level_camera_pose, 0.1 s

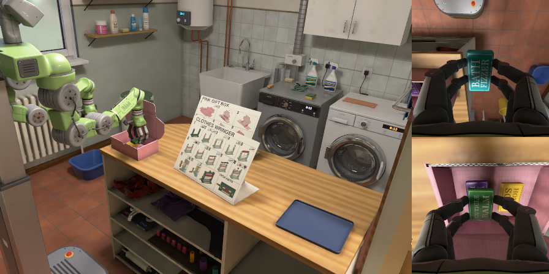R -349 808 1647, 0 100 -1, -78 1 62, 40, tips 18 -27 147, 18 29 146, -18 28 146, -18 -28 146. L -630 780 1713, 0 100 0, -77 0 64, 40, tips 18 27 147, 18 -29 146, -18 -29 146, -18 27 146. Base. Camera 1739, 2 43 90, 100 -4 0
R413702662500600499422501562040t500500500i500500500m500500500r500500500 L342695678500600500423500564040t500500500i500500500m500500500r500500500 B500500500

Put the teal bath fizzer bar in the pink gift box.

R413710662500600500422500562025t500509498i500486496m500487496r500513497 L342695678500600500423500564025t500490498i500514496m500514497r500487497
